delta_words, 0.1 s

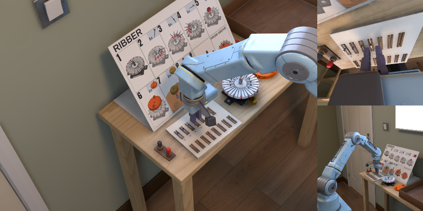R 17 1087 854, 0 100 0, 76 0 65, 12. Camera 1887, -6 77 64, 100 8 0

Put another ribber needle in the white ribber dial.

R right 2 down 6 away 1 tipaway 0
